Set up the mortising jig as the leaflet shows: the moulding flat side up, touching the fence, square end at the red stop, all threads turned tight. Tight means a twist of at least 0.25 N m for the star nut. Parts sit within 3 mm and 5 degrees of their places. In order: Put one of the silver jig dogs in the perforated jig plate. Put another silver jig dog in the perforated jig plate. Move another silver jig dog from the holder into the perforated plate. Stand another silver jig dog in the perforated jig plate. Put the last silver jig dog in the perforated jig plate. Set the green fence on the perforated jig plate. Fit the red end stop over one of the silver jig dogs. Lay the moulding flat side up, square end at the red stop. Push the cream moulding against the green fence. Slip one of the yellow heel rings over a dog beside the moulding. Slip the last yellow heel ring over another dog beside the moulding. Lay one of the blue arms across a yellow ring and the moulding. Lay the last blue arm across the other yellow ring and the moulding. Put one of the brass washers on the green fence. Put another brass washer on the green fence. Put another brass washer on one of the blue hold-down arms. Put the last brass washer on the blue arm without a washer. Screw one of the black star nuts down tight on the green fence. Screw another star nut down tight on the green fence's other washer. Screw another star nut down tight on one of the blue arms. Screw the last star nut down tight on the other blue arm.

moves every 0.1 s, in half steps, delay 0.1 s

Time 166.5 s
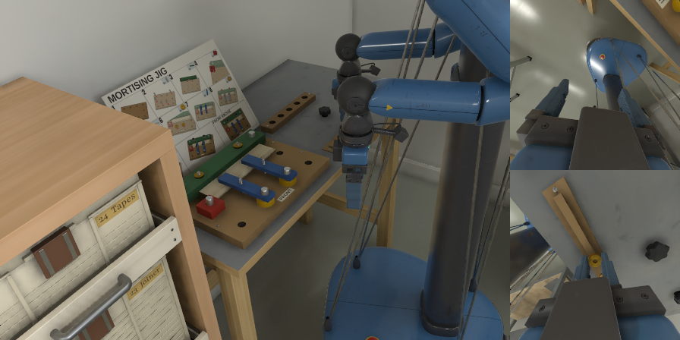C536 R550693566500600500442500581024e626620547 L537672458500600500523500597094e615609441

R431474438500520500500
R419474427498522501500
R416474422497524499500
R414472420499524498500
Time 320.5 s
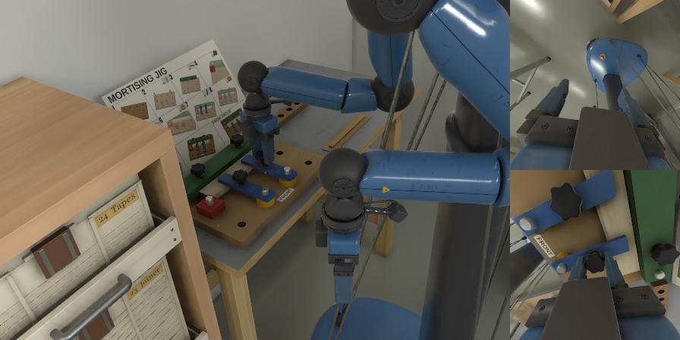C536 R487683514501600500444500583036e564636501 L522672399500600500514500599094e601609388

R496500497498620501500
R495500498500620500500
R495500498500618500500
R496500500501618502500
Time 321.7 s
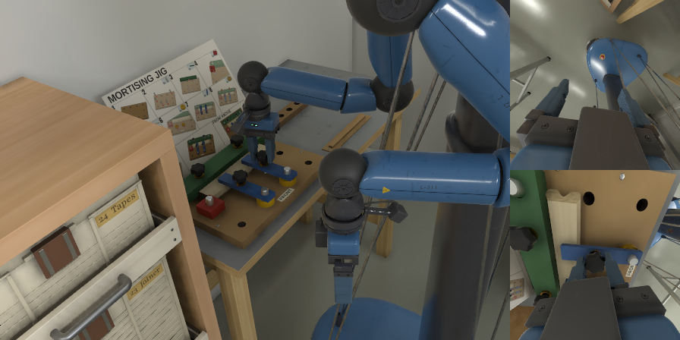C536 R486683513500600499588500453036e564636501 L522672399500600500514500599094e601609388

R498500501500616500500
R500500500500610500510
R500500500500568500500
R500500500500524500500
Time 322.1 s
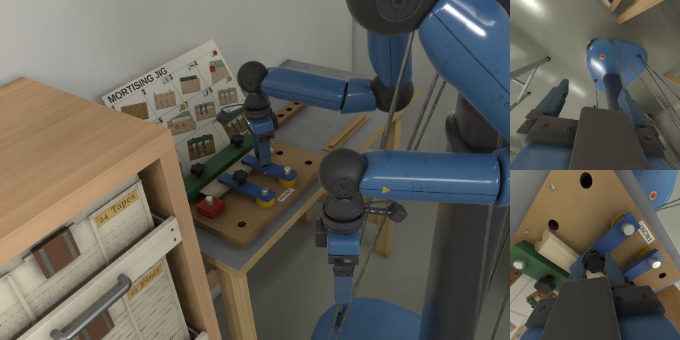C536 R486683514500600500521500402036e564636501 L522672399500600500514500599094e601609388

hold
hold
hold
R500500500500492500500
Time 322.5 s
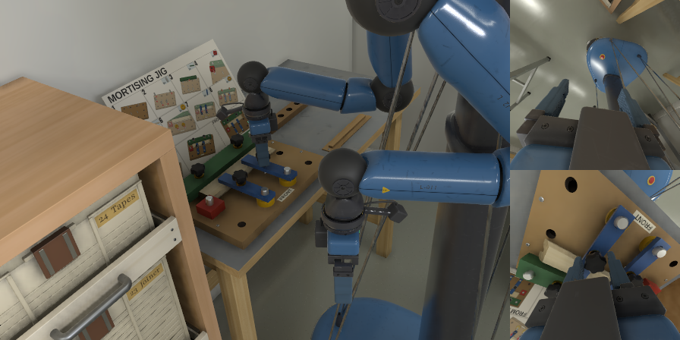C536 R486683514500600500510500401046e564636501 L522672399500600500514500599094e601609388

R500500500500452500500
R500500500500408500500
R500498500500388500500
R500498500500386500500
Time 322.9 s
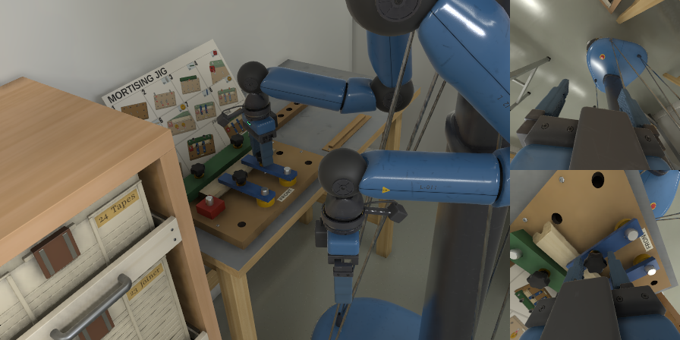C536 R486683514500600500554500416046e564636501 L522672399500600500514500599094e601609388

R500500500500386500500
R500500500500384500500
R500500500500384500500
R500500500500384500500
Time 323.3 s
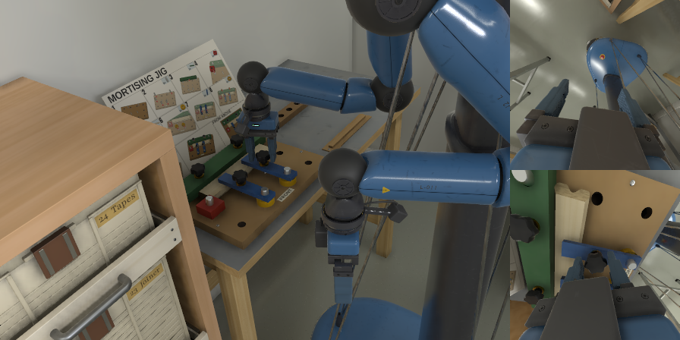C536 R486683514500600500599500487046e564636501 L522672399500600500514500599094e601609388

R500500500500386500500
R500500500500386500500
R500500500499386498500
R500498500499386498500
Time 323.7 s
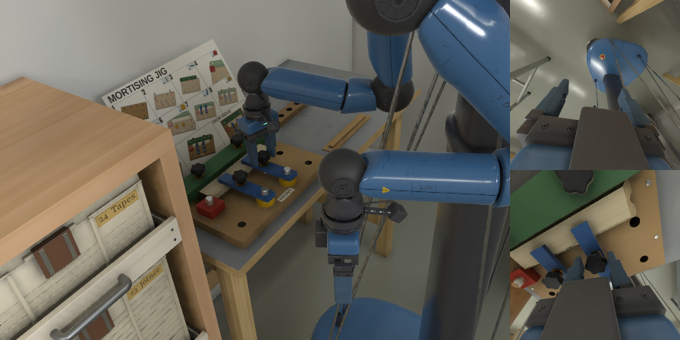C536 R486683514500600500574500567046e564636501 L522672399500600500514500599094e601609388

R500498500498384501500
R500500500498384501500
R500500500500386500500
R500500500500386500500
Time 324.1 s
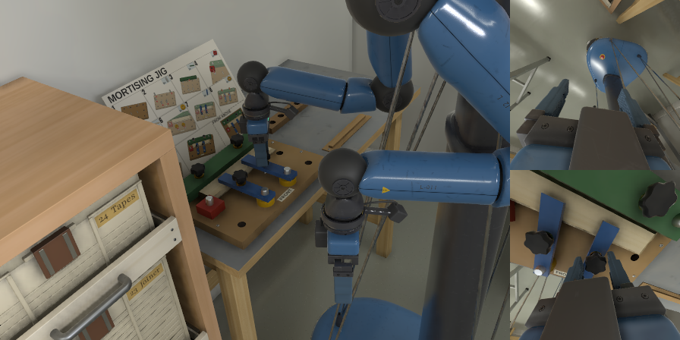C536 R486683514500600499496501600046e564636501 L522672399500600500514500599094e601609388

R500500500500386500500
R500500500500386500500
R500500500500384500500
R500500500500384500500
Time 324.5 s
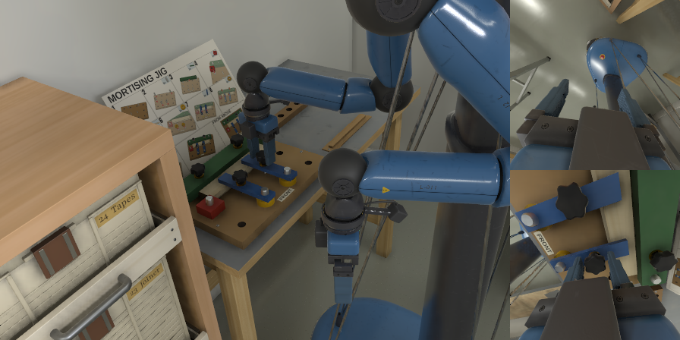C536 R486683514501600500421501562046e564636501 L522672399500600500514500599094e601609388

R500498500498386501500
R500498500498386501500
R500500500501386502500
R500500500501384502500
